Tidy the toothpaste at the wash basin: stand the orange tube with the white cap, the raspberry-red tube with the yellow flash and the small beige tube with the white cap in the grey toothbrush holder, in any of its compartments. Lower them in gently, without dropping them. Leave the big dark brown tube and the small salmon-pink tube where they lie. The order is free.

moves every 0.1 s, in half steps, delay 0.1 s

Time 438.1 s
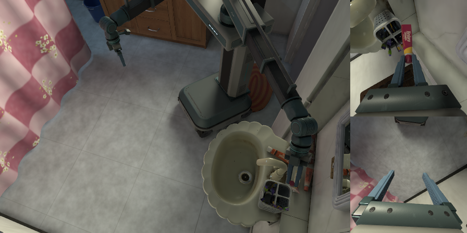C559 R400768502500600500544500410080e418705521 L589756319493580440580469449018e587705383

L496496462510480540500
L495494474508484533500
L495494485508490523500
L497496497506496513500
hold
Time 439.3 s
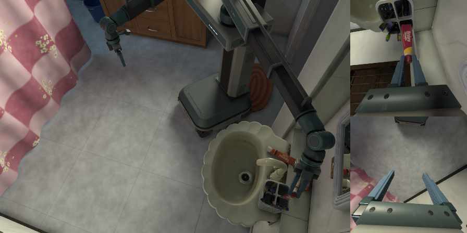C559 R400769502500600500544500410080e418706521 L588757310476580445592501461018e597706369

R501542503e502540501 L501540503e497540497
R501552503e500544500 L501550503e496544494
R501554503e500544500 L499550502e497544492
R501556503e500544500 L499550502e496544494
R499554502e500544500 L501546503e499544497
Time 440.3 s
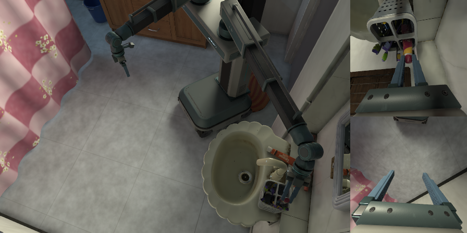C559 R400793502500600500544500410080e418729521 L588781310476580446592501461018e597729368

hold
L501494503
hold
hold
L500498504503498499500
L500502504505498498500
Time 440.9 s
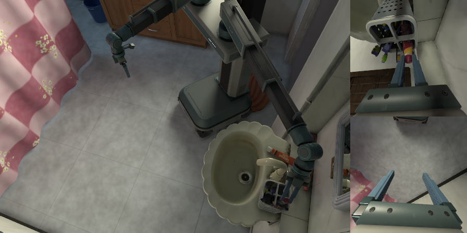C559 R400793502500600500544500410080e418730521 L588781310476580445592501461018e597730369

L499506504508500497500
L499508502510500497500
L501510503512498498500
L500510504512498498500
L499506504510498497500
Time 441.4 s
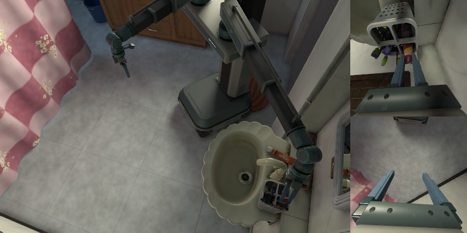C559 R400793502500600500544500410080e418730521 L587784310479585452593502462018e595730365

L499502504505500498500
L501498503503500499500
hold
hold
hold
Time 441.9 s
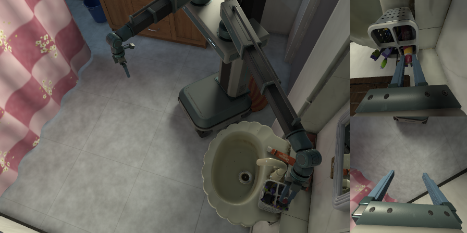C559 R400793502500600500544500410080e418730521 L587786311480588456593502463018e595730363

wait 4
R501504503 L499500502
R501516503e500518500 L499514502e500518500
R499532502e500534500 L499528502e500534500
R499540502e500542500 L501536503e500542500
R501536503e500538500 L500534504e500538500
R501522503e502524501 L500518504e500524500
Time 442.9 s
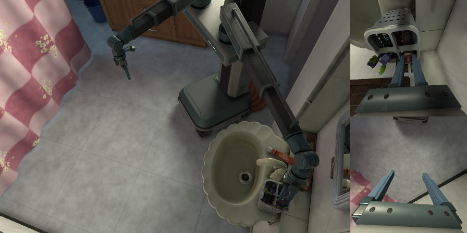C559 R400800502500600500544500410080e418737521 L587792310480588456593502463018e594737363

hold
L501494503
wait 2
L501496503500500500510
L499496502500500500504
hold
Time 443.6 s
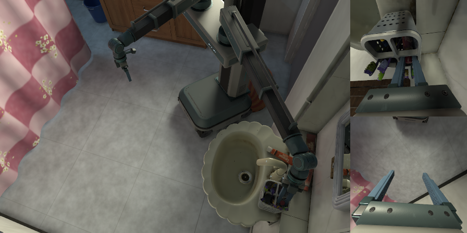C559 R400803502500600500544500410080e418740521 L587795311480588456593502463018e594740363

hold
L501494503
hold
hold
hold
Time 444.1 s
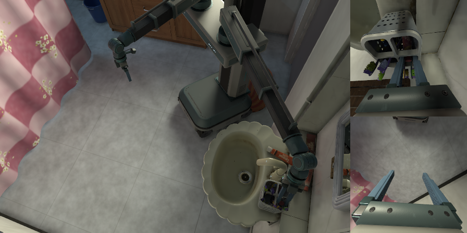C559 R400803502500600500544500410080e418740521 L587795311480588456593502463022e594740363

R501494503 L501492503
R501482503e500484500 L501480503e500484500
R501466503e500468500 L501462503e500468500
R499450502e500458500 L501448503e501458503
R499444504e500456500 L501440503e502456505
R500442504e500456500 L501440503e502456505
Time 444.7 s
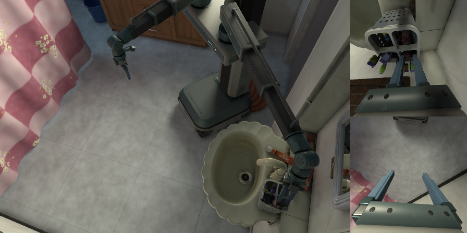C559 R400797502500600500544500410080e418734521 L587789311480587456593502463022e594734363

R501446503e502456501 L501446503e500456500
R501458503e501460498 L501458503e498460493
R501476503
L499492502
hold
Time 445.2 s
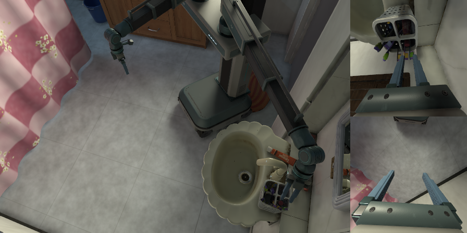C559 R400786503500600500544500410080e418723521 L587779311480588456593502463022e595723363

hold
R499498502
L503496503500500500508
L513498510501500496500
R501498503 L527502519505502493500
L542506530509502488500
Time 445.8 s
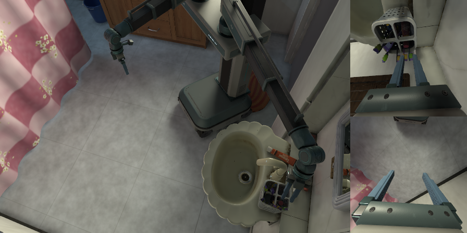C559 R399786502500600500544500410080e418724521 L589779312482588457593501463023e595724363

L557510535510502485500
L567512544513502484500
L573512550516502482500
L569508549516502482500
L560504543514500486500
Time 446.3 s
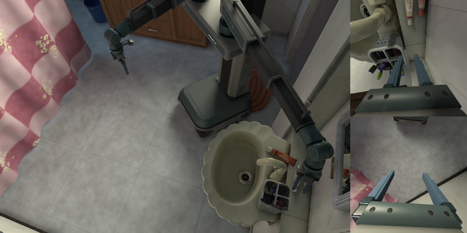C559 R400787503500600500544500410080e418724521 L606783322494595468592492461030e602724366

L546502535511500489500
L531500525508500490500
L516498513
L507496505
hold
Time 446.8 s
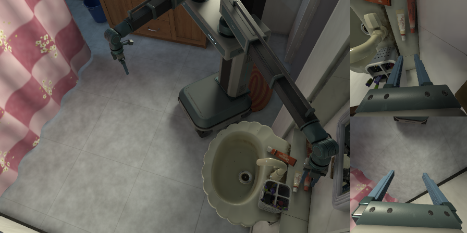C559 R400787503500600500544500410080e418724521 L615785329502597475591488460030e606724368

hold
hold
R501506503e500508500 L499504502e501508498
R501520503e500522500 L499518502e501522498
R499536502e500536500 L499534502e501536496
R499548502e500542500 L501546503e500542494
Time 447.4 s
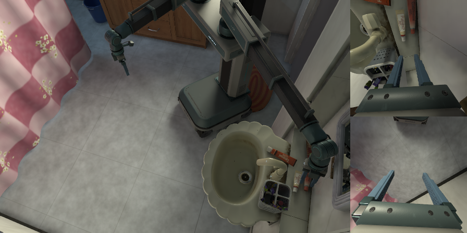C559 R400790503500600500544500410080e418726521 L615788329502597475591488460030e607726368

R501556503e500544500 L501554503e502544490
R501554503e502544501 L501552503e501544492
R501552503e500544500 L499550502e501544496
R499552502e500542500 L499548504e501542498
R499554502e500544500 L501550503e501544496
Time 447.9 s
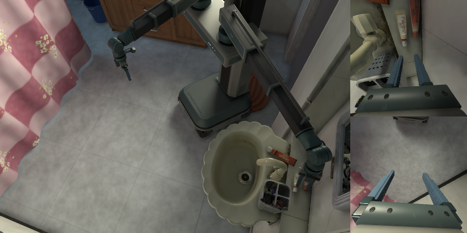C559 R400802503500600500544500410080e418738521 L615801328502597476591488460030e607738367

R501550503e500544500 L501548503e501544498
R501540503e502542501 L501536503e501542503
L501518503e501524503
Le501506498
hold
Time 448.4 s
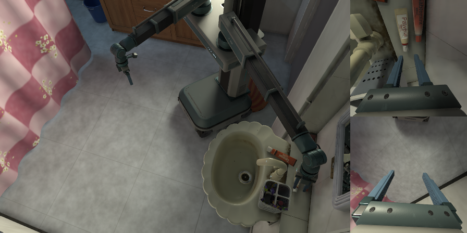C559 R400812502500600500544500410080e418749521 L615810329502597475591488460030e607749368

hold
hold
R501502503 L499500502
R501514503e500516500 L499512502e501516496
R499530502e500532500 L501528503e501532498
R499542502e500542500 L501540503e501542496
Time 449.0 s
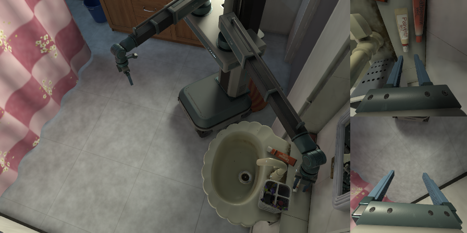C559 R400814503500600500544500410080e418750521 L615812329502597475591488460030e607750368

R499548502e500544500 L501546503e502544494
R501548503e500544500 L499546502e500544494
R501540503e502544501 L499538502e501544498
R501526503e501528498 L501524503e500528500
L501506503
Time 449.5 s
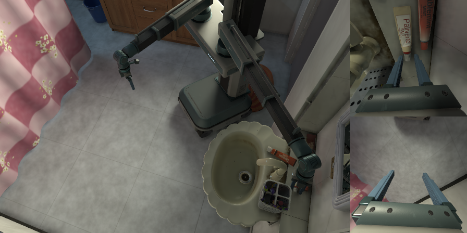C559 R400826503500600500544500410080e418762521 L615824329502597475591488460030e607762368

hold
hold
hold
L499494502500500500484
hold
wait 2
